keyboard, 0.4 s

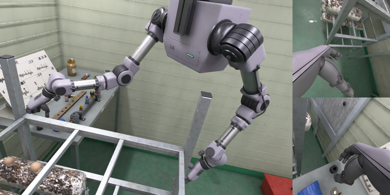R -464 607 757, 1 100 0, -91 1 -42, 44, tips 15 17 124, 23 76 125, 5 76 125, -11 40 66, -27 38 60. L 273 788 685, -68 44 58, 21 -64 74, 96, tips 15 12 123, 26 -105 124, 5 -106 125, -16 -106 122, -40 -102 103. Base. Camera 1546, 6 48 88, 99 -13 0

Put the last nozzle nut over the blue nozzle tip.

R> a1 f11 s4 q1
